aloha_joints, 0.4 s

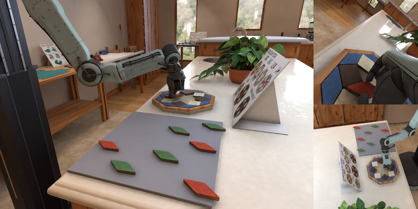R joints -19 20 86 33 -88 -59, 565 290 951, 0 1 -100, 14 99 1, 19, tips 22 30 129, 23 82 130, 8 54 76, -14 52 68. Torso joints 772. Base. Camera 692 -722 1297, -20 91 -36, 98 20 -3
[-0.324, 0.354, 1.507, 0.574, -1.538, -1.026, 0.16, 0.022, 0.030, 0.129, 0.023, 0.082, 0.130, 0.008, 0.054, 0.076, -0.014, 0.052, 0.068, 0.772, 0.000, 0.000, 0.000]

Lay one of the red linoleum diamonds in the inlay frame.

[-0.326, 0.341, 1.498, 0.574, -1.518, -1.038, 0.03, 0.023, 0.033, 0.128, 0.024, 0.078, 0.129, 0.008, 0.053, 0.076, -0.014, 0.052, 0.068, 0.772, 0.000, 0.000, 0.000]
